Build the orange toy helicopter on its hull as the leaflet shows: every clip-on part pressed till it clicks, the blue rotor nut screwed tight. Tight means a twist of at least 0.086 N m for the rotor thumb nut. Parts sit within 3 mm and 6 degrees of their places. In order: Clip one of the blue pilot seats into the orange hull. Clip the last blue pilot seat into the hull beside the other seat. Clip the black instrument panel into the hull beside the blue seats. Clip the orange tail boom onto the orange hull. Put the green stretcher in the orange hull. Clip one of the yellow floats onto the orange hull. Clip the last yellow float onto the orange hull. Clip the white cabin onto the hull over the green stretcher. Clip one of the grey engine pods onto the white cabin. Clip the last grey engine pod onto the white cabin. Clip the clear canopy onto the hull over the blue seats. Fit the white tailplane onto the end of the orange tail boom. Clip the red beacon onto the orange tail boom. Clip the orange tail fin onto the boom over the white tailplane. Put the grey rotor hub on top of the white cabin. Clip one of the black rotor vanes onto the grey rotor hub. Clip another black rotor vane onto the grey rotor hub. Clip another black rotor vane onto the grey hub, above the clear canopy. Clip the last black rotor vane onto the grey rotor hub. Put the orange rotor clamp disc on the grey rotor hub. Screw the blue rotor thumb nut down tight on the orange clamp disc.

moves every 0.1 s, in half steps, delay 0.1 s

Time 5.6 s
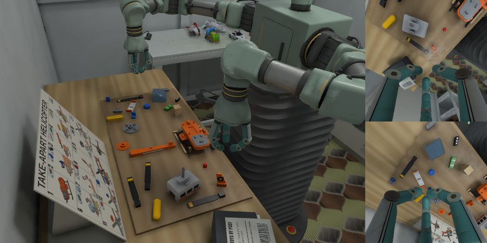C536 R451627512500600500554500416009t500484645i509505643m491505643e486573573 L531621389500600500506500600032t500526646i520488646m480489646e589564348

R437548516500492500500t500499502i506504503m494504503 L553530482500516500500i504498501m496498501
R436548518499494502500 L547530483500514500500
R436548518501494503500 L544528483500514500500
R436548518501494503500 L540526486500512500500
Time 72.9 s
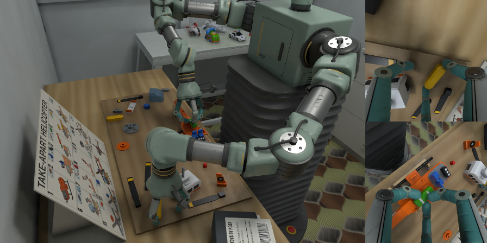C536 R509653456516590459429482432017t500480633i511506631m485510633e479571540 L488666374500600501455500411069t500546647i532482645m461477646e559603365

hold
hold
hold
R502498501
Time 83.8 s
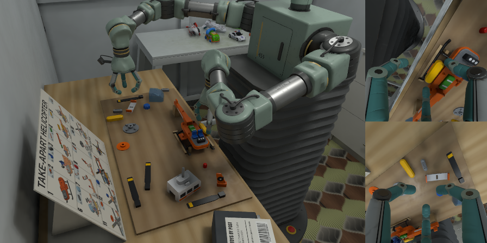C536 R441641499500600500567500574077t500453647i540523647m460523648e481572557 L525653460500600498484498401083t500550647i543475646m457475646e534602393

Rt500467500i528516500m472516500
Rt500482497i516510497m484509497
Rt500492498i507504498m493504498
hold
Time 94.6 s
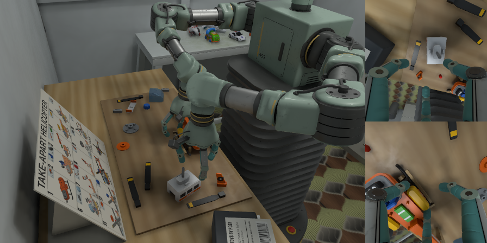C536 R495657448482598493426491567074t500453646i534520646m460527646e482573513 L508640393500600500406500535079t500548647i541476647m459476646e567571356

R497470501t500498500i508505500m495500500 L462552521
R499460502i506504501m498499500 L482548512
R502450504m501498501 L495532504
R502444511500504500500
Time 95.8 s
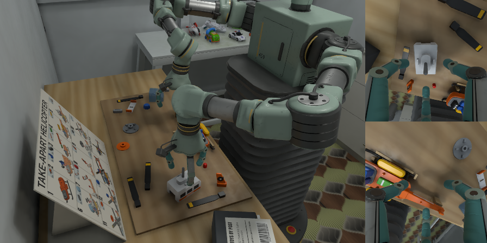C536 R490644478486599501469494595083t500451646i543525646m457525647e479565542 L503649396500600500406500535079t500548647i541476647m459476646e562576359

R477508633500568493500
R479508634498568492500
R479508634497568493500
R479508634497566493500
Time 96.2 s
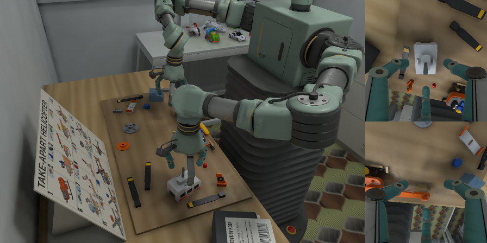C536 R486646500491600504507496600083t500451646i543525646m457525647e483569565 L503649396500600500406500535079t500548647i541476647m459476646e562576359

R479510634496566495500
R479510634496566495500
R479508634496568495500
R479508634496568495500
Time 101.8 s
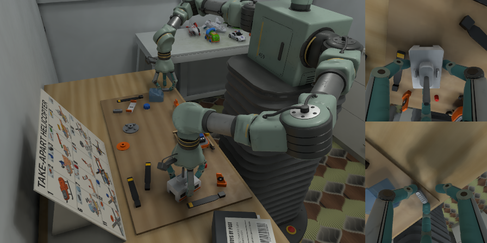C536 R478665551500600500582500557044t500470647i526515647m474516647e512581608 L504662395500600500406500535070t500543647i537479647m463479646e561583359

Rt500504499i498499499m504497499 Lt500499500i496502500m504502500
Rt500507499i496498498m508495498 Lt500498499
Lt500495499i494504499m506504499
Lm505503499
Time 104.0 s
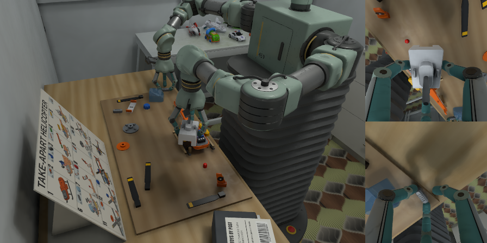C536 R478666551500600500582500557038t500471646i520512645m475515647e512581608 L506638440500600500412500453065t500541646i535480647m465480647e537579381

L509500618500434500500
L509528596502446501500
L506548561502466501500
L505550529502482501500
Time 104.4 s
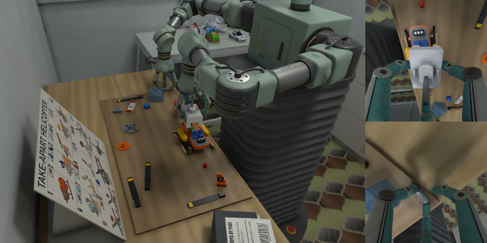C536 R478666552500600500582500557038t500471646i520512645m475515647e512581608 L507638458501600499431500427065t500541646i535480647m465480647e530582392

L503536509
hold
hold
L503500499
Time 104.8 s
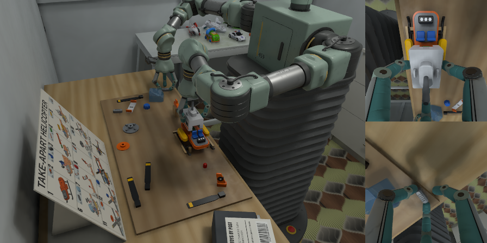C536 R478666551500600500582500557038t500471646i520512645m475515647e512581608 L507645462500600500437500422065t500541646i535480647m465480647e529588395

hold
hold
L504504498
L504508498
L504514498
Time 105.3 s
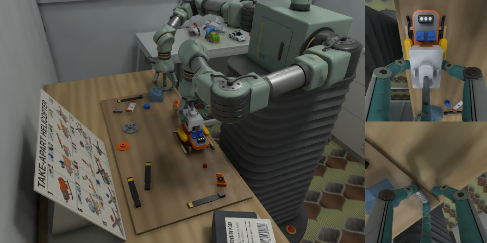C536 R478666551500600500582500557038t500471646i520512645m475515647e512581608 L507646462500600500437500422065t500541646i535480647m465480647e529589395

L503514499
L503516499
L503514499i496504499m505504499
L503510499
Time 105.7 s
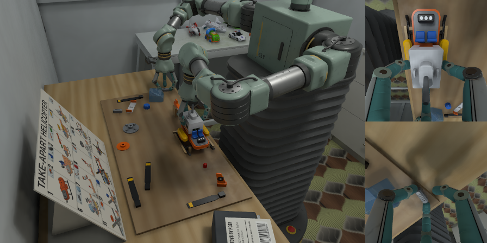C536 R478666551500600500582500557038t500471646i520512645m475515647e512581608 L507649462500600500437500422065t500541646i535480647m465480647e529591395

hold
hold
hold
L503506499
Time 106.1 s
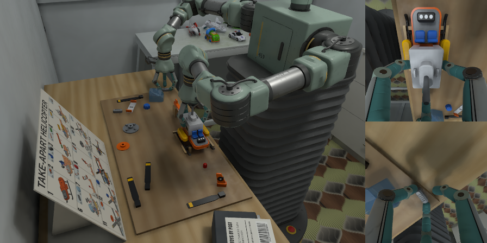C536 R478666551500600500582500557038t500471646i520512645m475515647e512581608 L507650462500600500437500422065t500541647i535480647m465480647e530591395

L503514499
L503514499
hold
L504506498
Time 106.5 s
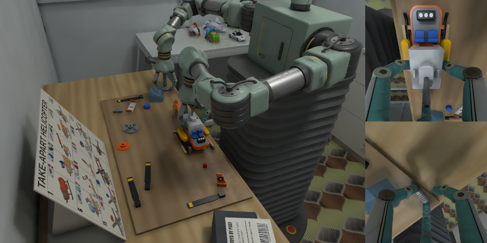C536 R478666552500600500582500557038t500471646i520512645m475515647e512581608 L507651462500600500437500422065t500541646i535480647m465480646e530592395

hold
hold
L504506498
L504508498
hold
L505508496i495505499m503502500
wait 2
L504502498t500498500i498502500m501501500
L503498499t500501500i500500501m501500500
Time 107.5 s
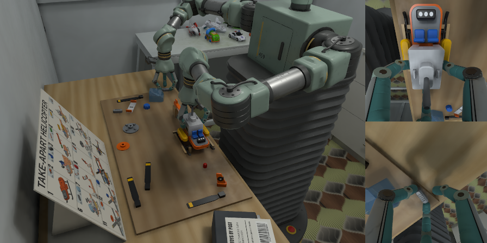C536 R478666552500600500582500557038t500471646i520512645m475515647e512581608 L507652462500600501437500422065t500541647i535480646m466481646e530593395

Lt500502500i501499500m499499500
R503494499 L503496499498500499500t500503500i502499500m497499500
R503484499 L504490498t500504500i503498499m496498500
R503468495500498500500 L503482499i504498500m496498500
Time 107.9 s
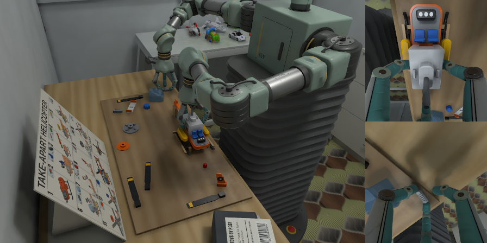C536 R478665552500600500582500557038t500471646i520512645m475515647e512581608 L507651462500600500437500422070t500544647i537478647m463479646e530592396

R508448481500490500500 L503470499
R512434460500480500500 L503460499t500501500m498498501
R521430428500462500500e461474468 L503454499e496482502
R528434399500446500500e440470446 L503452499e496468499
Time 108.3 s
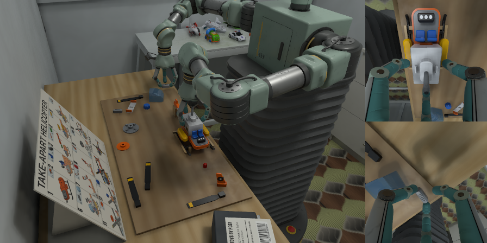C536 R479658548500600500578500563038t500471646i520512645m475515647e512579608 L507647462500600500437500422076t500546647i540477647m461477646e529590396

R534440379502436501500e427470426 L504446498e495464504
R535446370501430503500e419470411 L504440498
R537450367499428502500e419466397 L509424489500506500500
R537450367500428500500e421464384 L516414475500514500500
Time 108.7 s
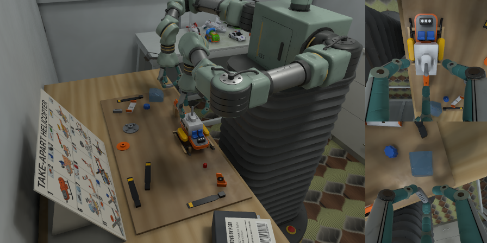C536 R484647526499600500546501589038t500471646i520512645m475515647e498573593 L507637462500600500437500423076t500546647i540477647m460477647e528582395

R538452365500428500500 L532426444500534500500
R538450365500428500500 L550448413500552500500
R536452364498428499500 L561478392500566500500
R536452364498428499500 L568500382500572500500
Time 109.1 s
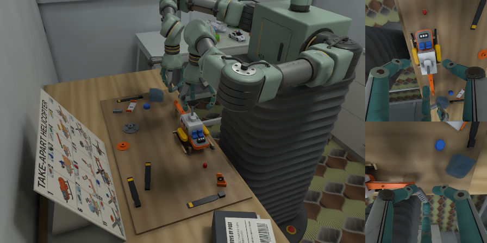C536 R489640504499600500507500600038t500471646i520512645m475515647e486567572 L513627450500600500420500440076t500546647i540477647m460477647e535574384

R538452365498428499500 L569514380498574499500
R538452365497428501500 L569520380498574499500
R537452367497428501500 L568520382498574499500
R537454367497428501500 L569522380500574500500
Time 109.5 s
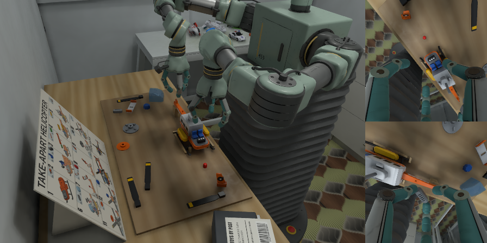C536 R495632481500600499466501594038t500471646i520512645m475515647e481561549 L524630430500600500402500478076t500546647i540477647m460477647e551572366

R536464364498428499500 L569522380500574500500
R536484368498430499500 L569522380500574500500
R530522395498444499500 L568520382498574499500
R520558429497460501500 L567520383498574499500
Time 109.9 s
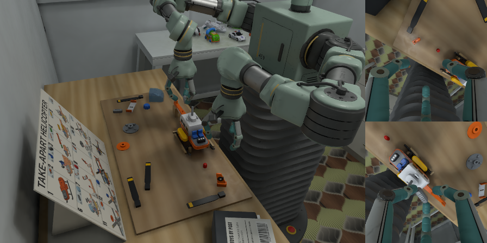C536 R500629459501600499433502574038t500471646i520512645m475515647e481557527 L535634410500600500402500520076t500546647i540477647m460477647e574571352

R511572464 L562518390498570499500
R504566486 L556520403498564499500
R501544498 L543524427498550499500
R501522503500500500500 L529528452498534499500
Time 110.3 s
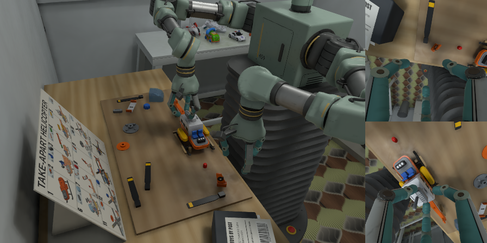C536 R501639455501600498426502567038t500471646i520512645m475515647e481563521 L543637394500600500414500551076t500546647i540477647m460477647e591571347

L516522475
hold
hold
hold
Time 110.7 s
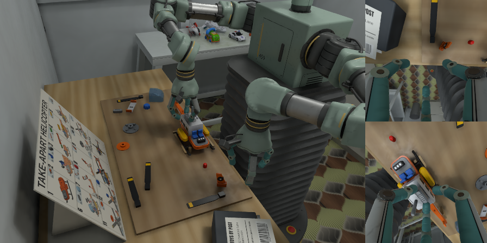C536 R501641455501600498426502567038t500471646i520512645m475515647e481565521 L546641389500600500420500560076t500546647i540477647m460477647e599573345

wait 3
R501498506 L499496504
L498496506
hold
hold
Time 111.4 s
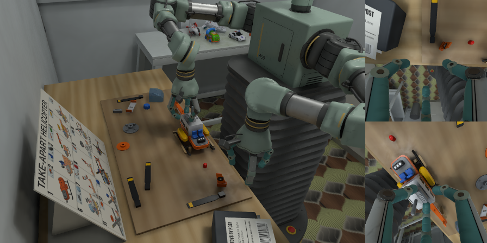C536 R501641455501600498426502567038t500471646i520512645m475515647e481565521 L546641390500600500420500560076t500546647i540477647m460477647e599573346

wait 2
R501498503499498502500
R499500504501498503500
R499506504
R499510504
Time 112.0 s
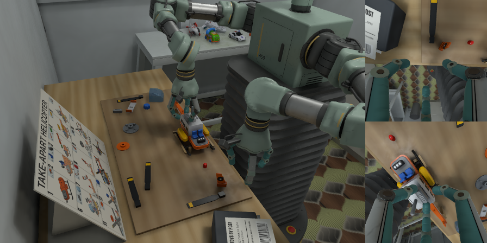C536 R501641455500600498426501567038t500471646i520512645m475515647e481565521 L545641390500600500420500560076t500546647i540477647m460477647e599573346

hold
R501504503
hold
hold
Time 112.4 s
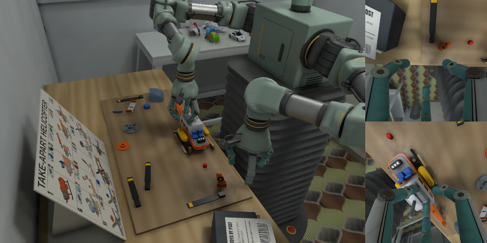C536 R501643455500600499426501567038t500471646i520512645m475515647e481566521 L545641390500600500420500560076t500546647i540477647m460477647e599573346

hold
R502506501
R502510501
R501510503
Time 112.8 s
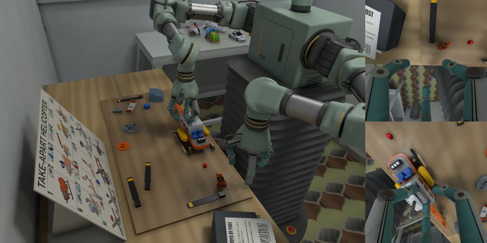C536 R501643455500600499426501567038t500471646i520512645m475515647e481566521 L546641390500600500420500560076t500546647i540477647m460477647e599573346

hold
R501504503
R501504503
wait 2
R501500503t500502500m502497500 Lt500492500i493504500m507504500
R502498501t500501500m500500501 Lt500488500i490506500m510506500
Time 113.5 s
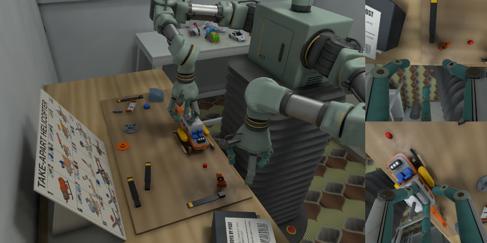C536 R501644455500600499426501567038t500471646i520512645m475515646e480566521 L546641390500600500420500560076t500546647i540477647m460477647e598573346

Rt500499500i501501500m499501500 Lt500488500i489506500m510506500
R501498503t500497500i503502500m497501500 Lt500488500i489506500m511506500
R501492503 Lt500488500i489506500m511506500
R502484504 Lt500488500i489506500m511506500
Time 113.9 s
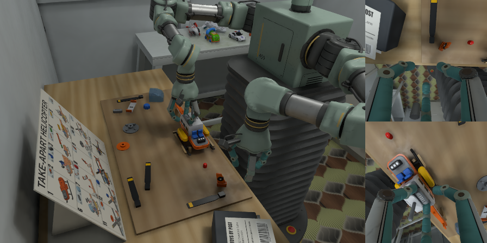C536 R501644455500600499426501567042t500469646i522513645m473517646e481566521 L545641390500600500420500560045t500530647i527484647m473484647e598573346

R503470502i502501500 Lt500498499i496502499m503502499
R501462503i504502501 Lt500495498i493504497m506504497
R493460507500508500500i504502501 Lt500499500i499501500m501501500
R482466512500520500500t500499500i504502501 Lt500496500i495503499m505503499
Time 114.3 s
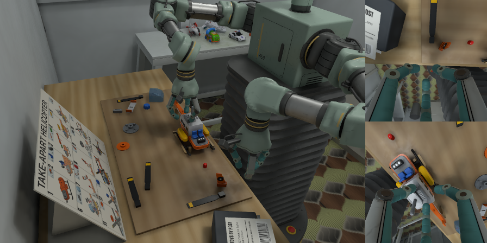C536 R501640455500600499426501567046t500468646i525515645m472517646e481563522 L545641390500600500420500560027t500521645i518489645m481489645e599573346

R467482521500540500500 Lt500497499i496502499
R451498530500556500500i502501501 Lt500499501i499500501m501501501
R439510539500570500500 Lt500499500i499501500m501500500
R431518543500580500500 Lt500497500i497502499m503502499
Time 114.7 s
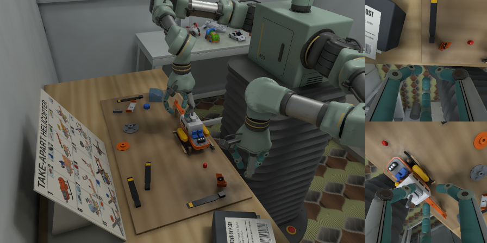C536 R495637458499600499443501582049t500467646i528516646m472517646e480563527 L546641390500600500420500560022t500519646i516491646m484491646e599573346

R427520546500584500500 Lt500500501i501500501m499500501
R424520546500586500500 Li502499501
R424520546500588500500 Lm498499501
R424520546500588500500 Lt500501500
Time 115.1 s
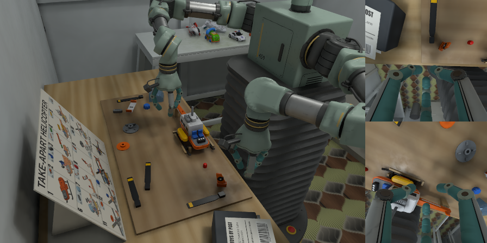C536 R483641466499600499487501599050t500467646i529517647m472517646e479568536 L545641390500600500420500560021t500519647i516491646m484491647e599573346

R424520546500588500500
R424520546500588500500
R424520546502586501500
R424520546502586501500
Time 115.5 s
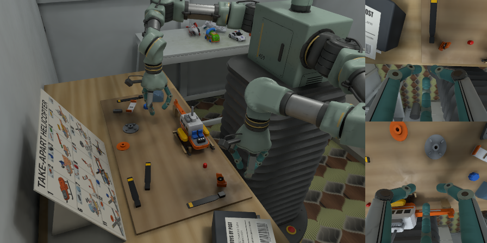C536 R470645473500600499536501593050t500467646i529517647m472517646e479572543 L545641390500600500420500560023t500519647i517490647m483491646e599573346

R424520546499586502500
R424520546499588502500
R424522546500588500500
R424520546500588500500
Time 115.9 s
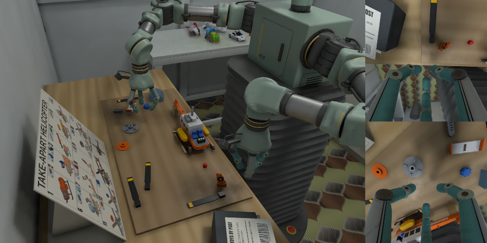C536 R458648480499600500576501564050t500467646i529517647m472517646e479577547 L545641390500600500420500560023t500519647i517490647m483491646e599573346

R424520546500586500500
R424520546500586500500
R424520546500586500500
R427520546499586502500
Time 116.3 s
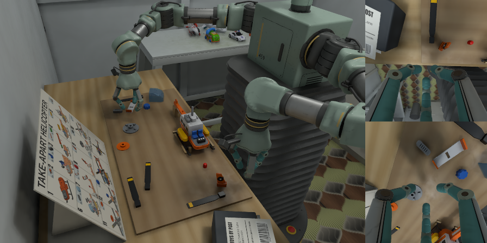C536 R445652488500600500598500520050t500467646i529517647m472517646e479581548 L545641390500600500420500560023t500519647i517490647m483491646e599573346

R431520543499582502500
R437520538499574502500
R451524530500558500500
R467528521502540501500
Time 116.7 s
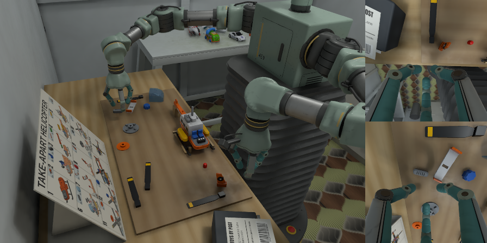C536 R433656494500600500597500475050t500467646i529517647m472517646e479585547 L545641390500600500420500560023t500519647i517490647m483491646e599573346

R482522512502522501500
hold
hold
hold
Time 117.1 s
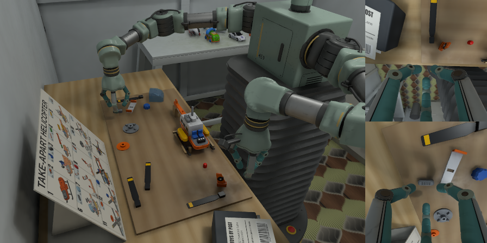C536 R430659496500600501593500462050t500467646i529517647m472517646e479587546 L545641390500600500420500560023t500519647i517490647m483491646e599573346

hold
R503514502500502500500
R503528502
R502534501
R502528501
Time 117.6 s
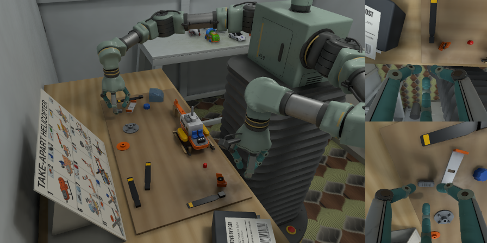C536 R430662496500600501592500461050t500467646i529517647m472517646e479589545 L545641390500600500420500560023t500519647i517490647m483491646e599573346

R501518503
hold
R502500501497500501500
hold
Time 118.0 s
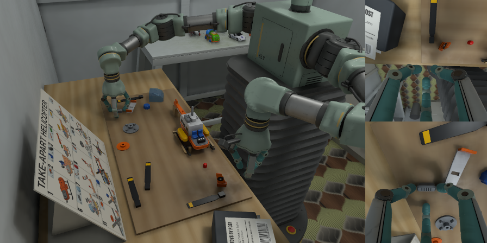C536 R430666496500600501592500461050t500467646i529517647m472517646e480590544 L545641390500600500420500560023t500519647i517490647m483491646e599573346

hold
R503498502500500500500
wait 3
R503498502
hold
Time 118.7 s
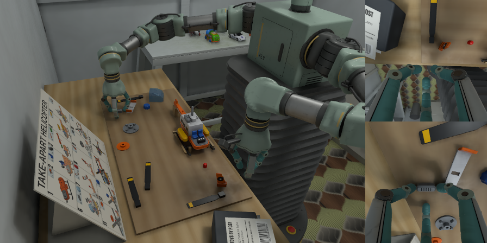C536 R430666496500600500592500461050t500467646i529517647m472517646e480590545 L545641390500600500420500560023t500519647i517490647m483491646e599573345

hold
Rt500504500i496498500m503498500
Ri495497500m504497500
Rt500505500
Rt500499500i500500499m504498500
Rt500502499i496497498m502499499
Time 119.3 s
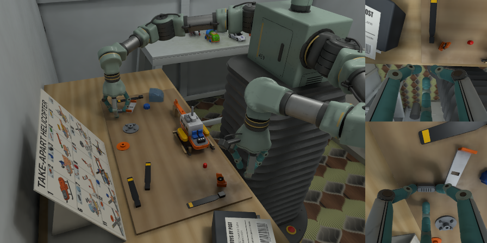C536 R430666496500600500592500461043t500470647i526516647m476514646e480591545 L545641390500600500420500560023t500519647i517490647m483491646e599573346

Rt500505498i493495497m504498498
Ri494495498
hold
hold
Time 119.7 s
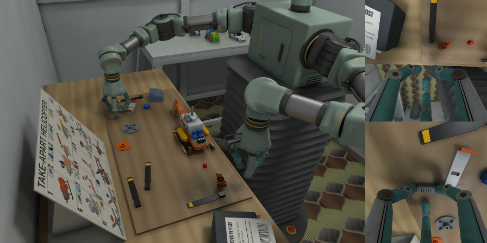C536 R430666496500600500592500461039t500470646i524516646m479512645e480591545 L545641390500600500420500560023t500519647i517490647m483491646e599573346

R504482501i497494499
R510468499500496500500
R526450493500486500500
R549442484500470500500
R578438472500452500500
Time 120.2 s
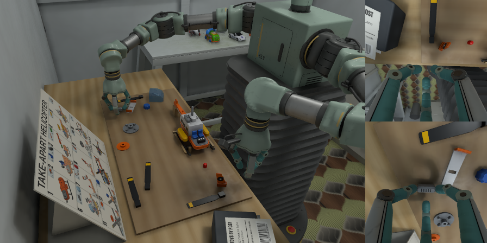C536 R432661496500600500594500465039t500470646i525516646m480512645e479587548 L545641390500600500420500560023t500519647i517490647m483491646e599573345

R602436461500438500500
R618436458500428500500
R625438455500424500500
R626438453500422500500
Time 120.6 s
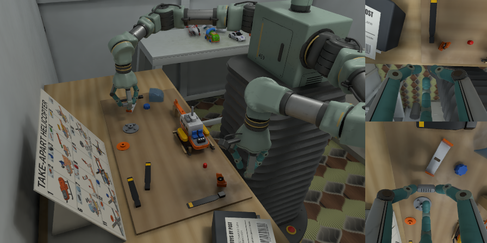C536 R446652490499600500600501494039t500470646i525516646m480512645e480581551 L545641390500600500420500560023t500519647i517490647m483491646e599573346

R626438453501422498500
R626438453503422499500
R626438453503422499500
R626438453501422498500
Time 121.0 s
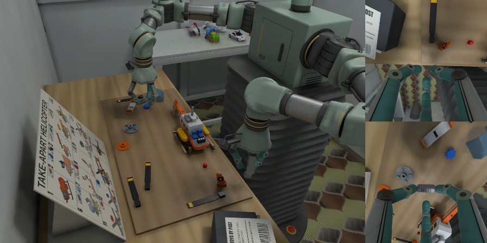C536 R468641481499600500591501542039t500470646i525516646m480512645e479571549 L545641390500600500420500560023t500519647i517490647m483491646e599573346

R626438453500422500500
R625438455500422500500
R627438456500422500500
R625440455501422498500
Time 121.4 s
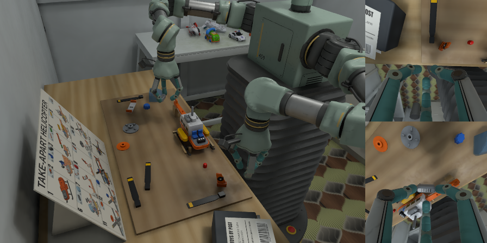C536 R489631472498600500563501577039t500470646i525516646m480512645e480563540 L545641390500600500420500560023t500519647i517490647m483491646e599573346

R625448455501422498500
R619478456501426498500
R609514461498432499500
R577558474498454499500
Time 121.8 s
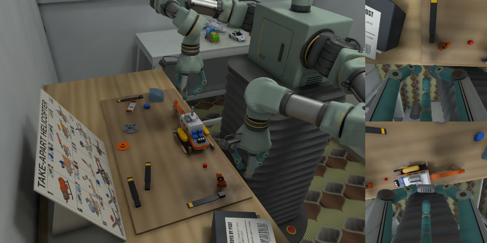C536 R509625464498600500525500597039t500470646i525516647m480512645e481558526 L546641390500600500420500560023t500519647i517490647m483491646e599573346

R542584487498474499500
R516588498
R503572502i497493498
R502546504
